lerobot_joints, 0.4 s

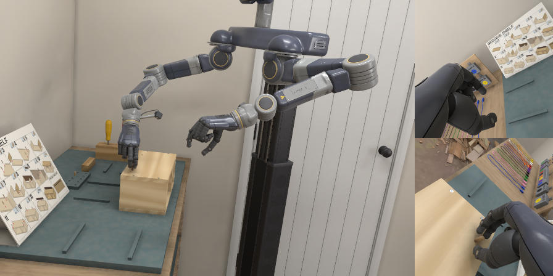R joints 28 68 -100 71 91 -41 -32, 523 -17 189, -2 -1 -100, 36 93 -2, 19, tips 15 30 124, 23 65 125, 6 64 126, -10 40 66, -22 39 59. L joints 98 95 -118 118 45 -2 36, 441 313 346, 40 -14 -91, -86 30 -42, 22, tips 15 -21 124, 15 -73 125, 7 -43 74, -10 -40 66, -21 -39 59. Torso joints 825. Base. Camera 1006 1330 678, -49 -84 -25, -87 48 10
{"right_j1.pos": 27.5, "right_j2.pos": 67.9, "right_j3.pos": -100.2, "right_j4.pos": 71.0, "right_j5.pos": 91.2, "right_j6.pos": -41.4, "right_j7.pos": -31.6, "right_grip.pos": 20, "right_thumb_x.pos": 14.7, "right_thumb_y.pos": 29.9, "right_thumb_z.pos": 124.3, "right_index_x.pos": 23.4, "right_index_y.pos": 64.6, "right_index_z.pos": 125.2, "right_middle_x.pos": 6.0, "right_middle_y.pos": 64.2, "right_middle_z.pos": 125.6, "right_ring_x.pos": -9.8, "right_ring_y.pos": 40.3, "right_ring_z.pos": 66.1, "right_little_x.pos": -21.5, "right_little_y.pos": 39.2, "right_little_z.pos": 59.4, "left_j1.pos": 98.4, "left_j2.pos": 94.8, "left_j3.pos": -117.9, "left_j4.pos": 117.9, "left_j5.pos": 45.0, "left_j6.pos": -1.5, "left_j7.pos": 36.3, "left_grip.pos": 23, "left_thumb_x.pos": 15.0, "left_thumb_y.pos": -20.8, "left_thumb_z.pos": 124.3, "left_index_x.pos": 15.0, "left_index_y.pos": -72.6, "left_index_z.pos": 125.2, "left_middle_x.pos": 6.5, "left_middle_y.pos": -43.3, "left_middle_z.pos": 74.2, "left_ring_x.pos": -9.8, "left_ring_y.pos": -40.2, "left_ring_z.pos": 66.1, "left_little_x.pos": -21.3, "left_little_y.pos": -39.0, "left_little_z.pos": 59.5, "t1.pos": 824.6, "forward.pos": 0.0, "left.pos": 0.0, "turn_left.pos": 0.0}

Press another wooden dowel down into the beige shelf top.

{"right_j1.pos": 29.6, "right_j2.pos": 69.6, "right_j3.pos": -99.2, "right_j4.pos": 73.8, "right_j5.pos": 91.1, "right_j6.pos": -42.8, "right_j7.pos": -30.9, "right_grip.pos": 20, "right_thumb_x.pos": 14.6, "right_thumb_y.pos": 30.0, "right_thumb_z.pos": 124.8, "right_index_x.pos": 23.9, "right_index_y.pos": 65.1, "right_index_z.pos": 125.3, "right_middle_x.pos": 6.0, "right_middle_y.pos": 64.4, "right_middle_z.pos": 125.7, "right_ring_x.pos": -9.9, "right_ring_y.pos": 40.6, "right_ring_z.pos": 65.9, "right_little_x.pos": -21.1, "right_little_y.pos": 39.3, "right_little_z.pos": 58.8, "left_j1.pos": 98.5, "left_j2.pos": 94.8, "left_j3.pos": -117.8, "left_j4.pos": 117.9, "left_j5.pos": 45.0, "left_j6.pos": -1.6, "left_j7.pos": 36.3, "left_grip.pos": 23, "left_thumb_x.pos": 15.0, "left_thumb_y.pos": -20.4, "left_thumb_z.pos": 124.2, "left_index_x.pos": 14.9, "left_index_y.pos": -72.8, "left_index_z.pos": 125.0, "left_middle_x.pos": 6.5, "left_middle_y.pos": -43.3, "left_middle_z.pos": 74.3, "left_ring_x.pos": -9.8, "left_ring_y.pos": -40.2, "left_ring_z.pos": 66.1, "left_little_x.pos": -21.1, "left_little_y.pos": -39.0, "left_little_z.pos": 59.6, "t1.pos": 824.5, "forward.pos": 0.0, "left.pos": 0.0, "turn_left.pos": 0.0}
